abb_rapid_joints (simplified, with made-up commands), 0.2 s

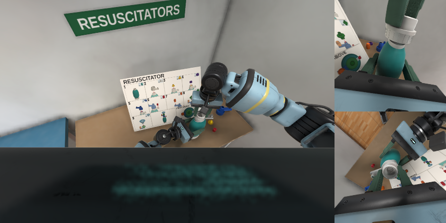R joints 65 34 -66 106 66 -102 71, 416 -154 220, 0 0 -100, 13 99 0, 40. L joints 18 -2 -42 78 -104 23 -72, 418 -158 125, 45 -88 -16, -89 -46 0, 63. Torso joints 519. Base. Camera 81 0 694, 59 0 -81, 0 -100 0
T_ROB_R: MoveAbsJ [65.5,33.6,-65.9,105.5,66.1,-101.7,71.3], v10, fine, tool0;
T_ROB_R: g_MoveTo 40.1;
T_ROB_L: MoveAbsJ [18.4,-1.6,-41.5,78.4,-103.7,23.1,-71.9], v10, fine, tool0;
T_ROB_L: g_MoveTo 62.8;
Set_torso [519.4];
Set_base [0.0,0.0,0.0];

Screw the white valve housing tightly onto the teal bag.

T_ROB_R: MoveAbsJ [64.5,33.2,-64.6,105.5,65.3,-102.5,95.9], v30, fine, tool0;
T_ROB_R: g_MoveTo 34.3;
T_ROB_L: MoveAbsJ [18.5,-1.7,-41.5,78.2,-104.0,23.1,-71.6], v20, fine, tool0;
T_ROB_L: g_MoveTo 59.7;
Set_base [-0.1,-0.1,0.0];
